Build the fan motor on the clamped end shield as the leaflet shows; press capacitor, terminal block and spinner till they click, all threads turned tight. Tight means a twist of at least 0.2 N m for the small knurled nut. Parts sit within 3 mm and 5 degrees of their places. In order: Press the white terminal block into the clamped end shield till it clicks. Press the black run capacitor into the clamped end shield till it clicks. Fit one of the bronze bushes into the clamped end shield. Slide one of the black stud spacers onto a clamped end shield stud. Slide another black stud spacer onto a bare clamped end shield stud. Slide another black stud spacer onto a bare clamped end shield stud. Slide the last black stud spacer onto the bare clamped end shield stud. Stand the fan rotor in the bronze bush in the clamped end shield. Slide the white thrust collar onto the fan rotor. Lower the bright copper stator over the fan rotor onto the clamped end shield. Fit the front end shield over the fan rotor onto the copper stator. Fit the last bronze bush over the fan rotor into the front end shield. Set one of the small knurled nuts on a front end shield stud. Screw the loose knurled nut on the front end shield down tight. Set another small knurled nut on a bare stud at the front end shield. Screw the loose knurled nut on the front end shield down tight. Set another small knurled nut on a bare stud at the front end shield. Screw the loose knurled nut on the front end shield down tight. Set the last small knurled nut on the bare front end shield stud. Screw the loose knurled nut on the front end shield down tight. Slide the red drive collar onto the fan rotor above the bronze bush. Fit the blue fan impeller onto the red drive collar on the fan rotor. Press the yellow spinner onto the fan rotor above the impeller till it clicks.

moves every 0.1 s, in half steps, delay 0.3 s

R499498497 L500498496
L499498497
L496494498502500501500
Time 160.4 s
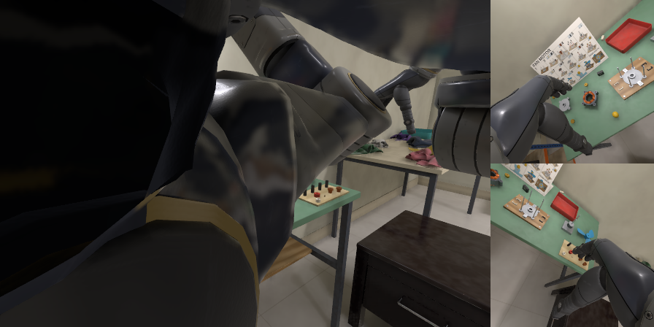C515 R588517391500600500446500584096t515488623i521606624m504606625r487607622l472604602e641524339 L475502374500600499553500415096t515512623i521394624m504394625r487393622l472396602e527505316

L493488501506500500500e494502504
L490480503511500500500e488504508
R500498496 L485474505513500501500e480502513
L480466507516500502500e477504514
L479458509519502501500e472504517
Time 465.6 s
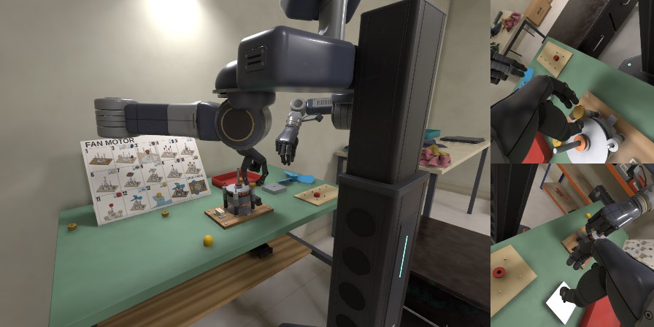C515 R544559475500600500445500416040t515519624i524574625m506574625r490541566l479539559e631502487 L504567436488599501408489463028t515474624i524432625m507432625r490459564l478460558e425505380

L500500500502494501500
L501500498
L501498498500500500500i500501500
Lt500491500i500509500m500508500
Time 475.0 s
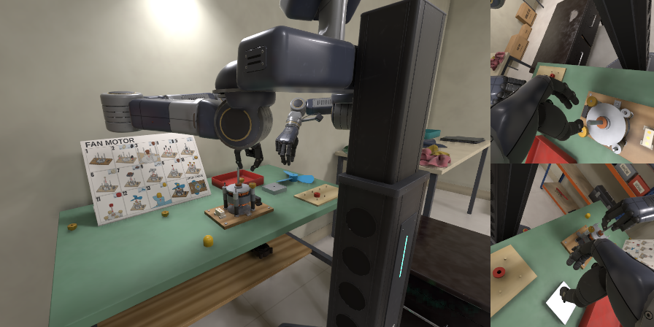C515 R544559475500600500445500416040t515519624i524574625m506574625r490541566l479539559e631502487 L499554440490599506401489505027t515474624i524432625m506432625r490460566l478461559e427503386

L493500506500462500500e499480480
L493498506500462500500e499478480
L494498509501464498500e499476480
L495498507501464498500e502474484
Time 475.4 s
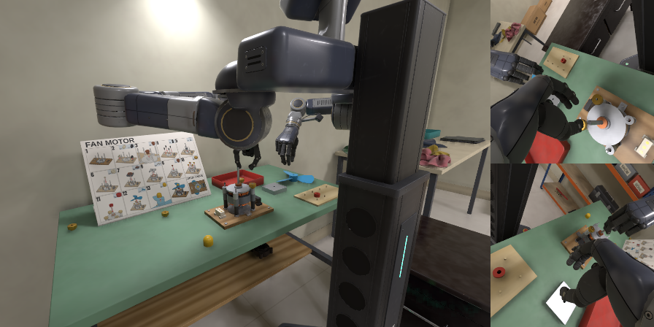C515 R544559475500600500445500416040t515519624i524574625m506574625r490541566l479539559e631503487 L498554442488599503403489477027t515474624i524432625m506432625r490460566l478461559e426500381

L495498507500464500500e500488489
L493498506502464501500e500502494
L493498508502462501500e499510497
L494498509500462500500e497510501
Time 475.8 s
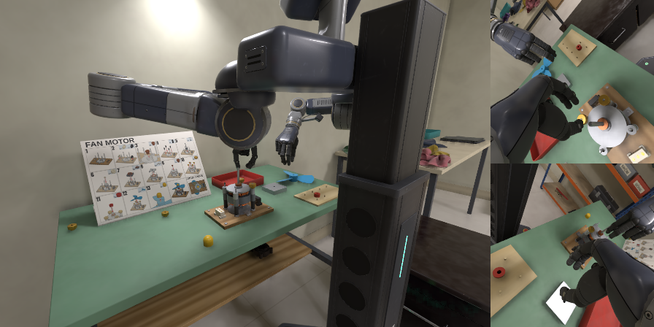C515 R544559475500600500445500416040t515519624i524574625m506574625r490541566l479539559e631502487 L497554444489599499414490450027t515474624i524432625m506432625r490460566l478461559e427494378

L495500507500464500500e502498505
L495500507500464500500e500504506
L493500506500462500500e501506509
L493512506500462500500
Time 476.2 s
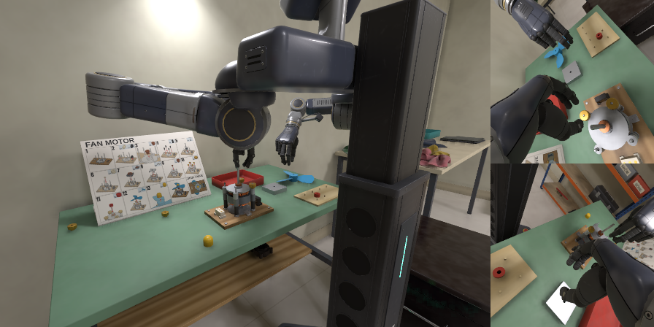C515 R544559475500600500445500416040t515519624i524574625m506574625r490541566l479539559e631503487 L495554446489599496431490428027t515474624i524432625m506432625r490460566l478461559e426495377

L495526507502466501500
L497540503502478501500
L500544500500490500500
L501528498
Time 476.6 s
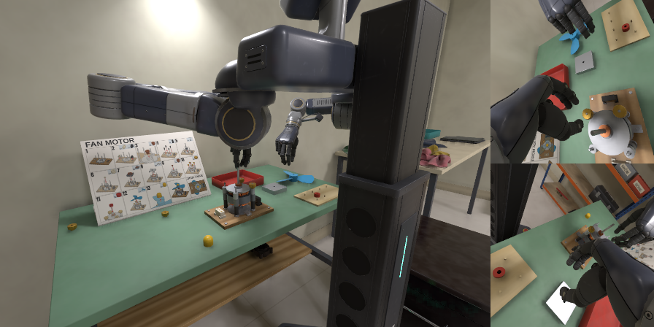C515 R544559475500600500445500416040t515519624i524574625m506574625r490541566l479539559e631502488 L494555448491599493454489412027t515474624i524432625m506432625r490460566l478461559e426495378

hold
L502500496
hold
L501502498
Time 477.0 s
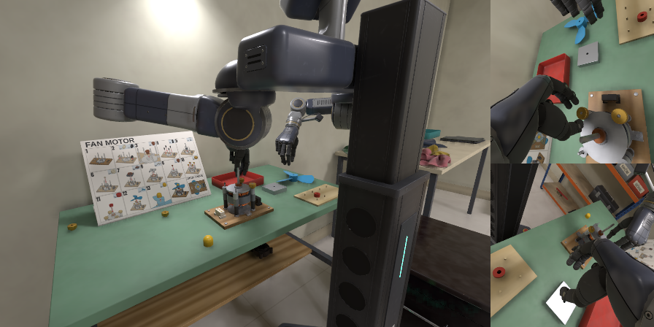C515 R544559475500600500445500416040t515519624i524574625m506574625r490541566l479539559e631502488 L493563449491599492464489407027t515474624i524432625m506432625r490460566l478461559e426497381

L500510500e499502502
L500520500e500502504
L501524498e498508504
L501522498e497514503
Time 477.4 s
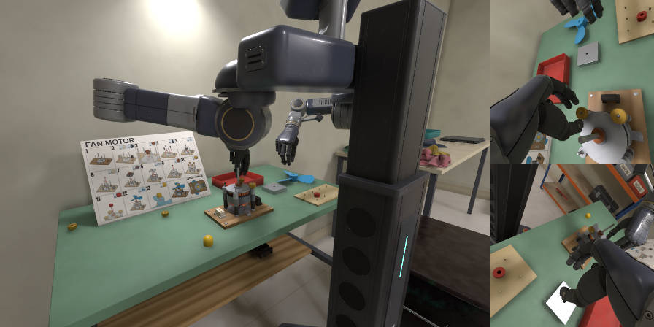C515 R544559475500600500445500416040t515519624i524574625m506574625r490541566l479539559e631502487 L493563449491599492464489407027t515474624i524432625m506432625r490460566l478461559e426498381

L501512498
hold
hold
hold
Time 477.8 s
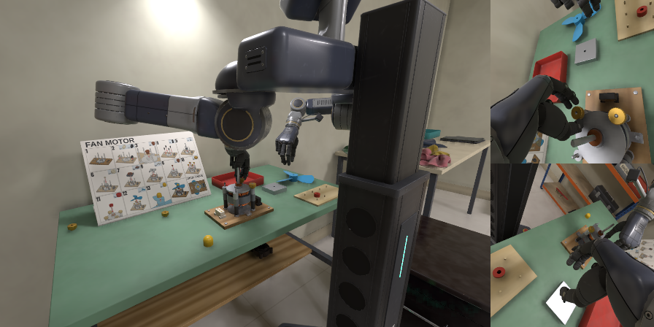C515 R544559475500600500445500416040t515519624i524574625m506574625r490541566l479539559e631502487 L493568449491599492464489407027t515474624i524432625m506432625r490460566l478461559e426499382

L499498497500502500500t500492500i500508500m500508500
L498500499500504500500t500496499i500502499m500502499
L498500499500506500500t501482495i499508498m500507497r500500498l501500498
L500500500500506500500t503468486i498513495m499512494r500500497
L502498501502506501500t505459478i497520492m499517491r500500497l501500497
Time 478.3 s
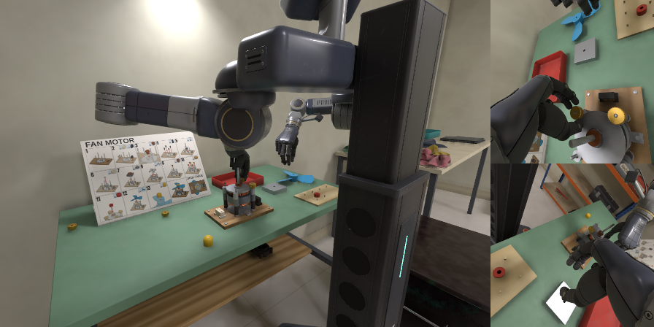C515 R544559475500600500445500416040t515519624i524574625m506574625r490541566l479539559e631502487 L493569449491599492463489408024t515473625i524434625m506434625r490460566l478461559e426500382

L502498501502510501500t505461479m499512494r500500497
L506498502500530500500t504460479i496523491m500512495r500500497l501500497
L508498501500552500500r500500497
L510498497501562498500r500500497l500500498
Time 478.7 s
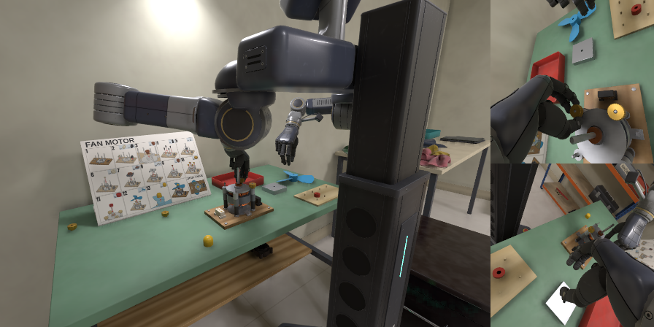C515 R544559475500600500445500416040t515519624i524574625m506574625r490541566l479539559e631502488 L493569449490599492459489409014t516468623i524436625m505443622r490460564l479461557e426500381

L510498496501564498500i499524490m500510495r500499497l500500498
L512498492500564500500
L513498490500566500500t495461479i499526489m500507495r500499498l500499498e503530519
L513498488498566499500
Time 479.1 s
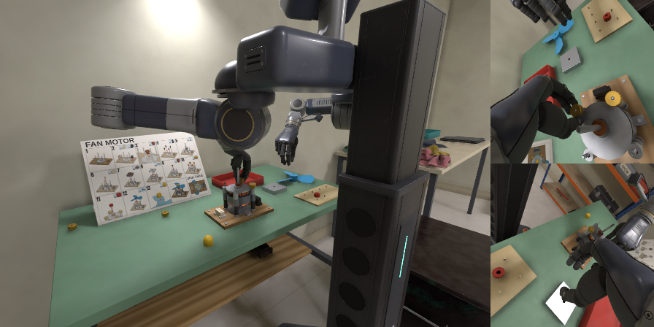C515 R544559475500600500445500416040t515519624i524574625m506574625r490541566l479539559e631502488 L493569449488599496433489427013t521468624i520435625m506445622r490460560l479461554e425503379

L515498484498566499500t492462480i499527489r500499498
L512496481498566499500t498463480i501528488m500503498l500499499
L511496479498564499500e511516537
L509496478498542499500i493526490r499498499l500499499
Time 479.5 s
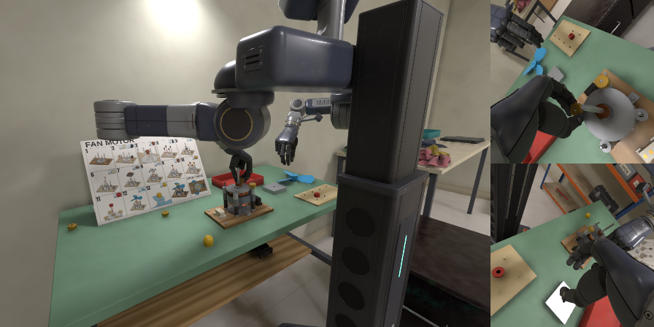C515 R544559475500600500445500416040t515519624i524574625m506574625r490541566l479539559e631502487 L493569449488599502407489465009t519465623i519434625m505449620r490459557l479460552e426509382

L511496479498518499500t503463479i490521492m500506496
L511496479
hold
Lt501472487i494518494m501504497
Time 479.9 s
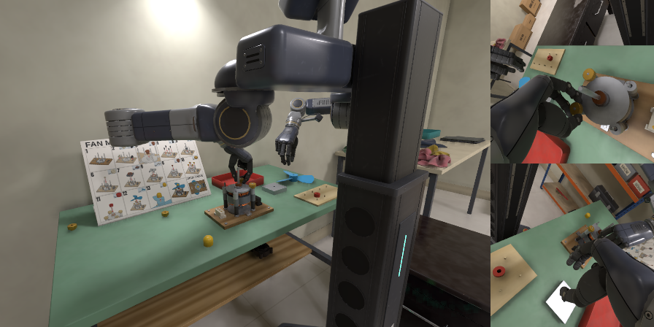C515 R544559476500600500445500416040t515519624i524574625m506574625r490541566l479539559e631502487 L493569450490599507401490502007t519465623i531436625m505449620r490458556l478459551e427513388

L512496486498496499500t500490497i498506499m501502499
L513496490498488499500t500501500i501500500m500499500
L513496490500490500500t500502500i501498500m500497500
L511496489t500502499i501497499m500496500
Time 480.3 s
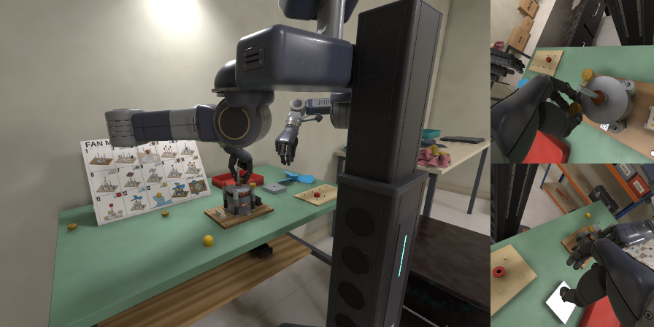C515 R544559475500600500445500416040t515519624i524574625m506574625r490541566l479539559e631502487 L493569449490599506401489503007t519464623i528434625m504449620r490457556l478459551e427513388

L509494489t500502499i501496499m500494500
L509490489t498513500i498489500m499479504r500502504l501502502
L509476489t497519501i496489501m501471505r500501504l501502505
L500462489500500500500t497514501i495494500m502471503r500502507l500501504
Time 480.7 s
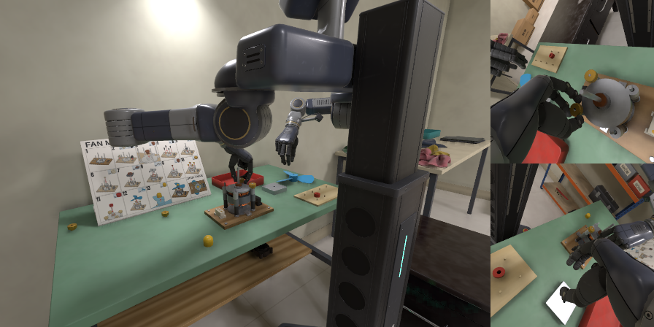C515 R544559475500600500445500416040t515519624i524574625m506574625r490541566l479539559e631502487 L493569449489599505401489496013t519468623i529432625m504449620r490457556l478459551e427513388

Re497504503 L471452491500492500500t498505501i497499500m503490501r500500504l500501503e492472473
Re497506503 L445452486500482500500i498501500m502501501r500500503l500499503e488472445
L421472477499472497500r500500502l500500503e487490421
L406496471499466497500m500503500r500500502e489504405
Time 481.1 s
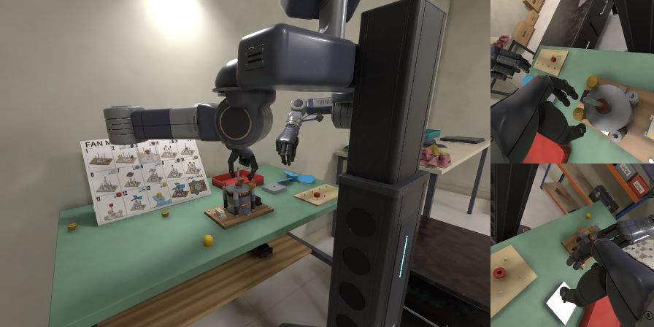C515 R544558475500600500445500416040t515519624i524574625m506574625r490541566l479539559e631502487 L494564448489599505401489497048t516485624i526421625m504421625r490459560l478461555e427511387

L401506468499464497500r500500502e495510405
L400508470499464497500l501500501e503512413
L399508472499466497500r500501501l501500501e506508421
L402508471498466499500r500501501l501500501e510506428
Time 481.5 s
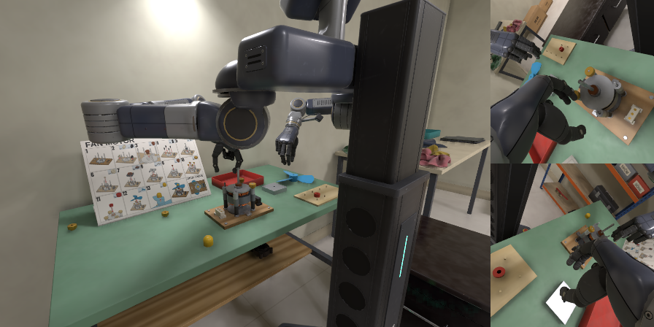C515 R544559475500600500445500416040t515519624i524574625m506574625r490541566l479539559e631503487 L478558444490599503403491477047t515484625i524422625m506422625r490459564l478461558e424508371

L402508471500464500500e514506434
L400508470501464498500e514510443
L400508470501466498500e514510456
L402508471501466498500e512508464
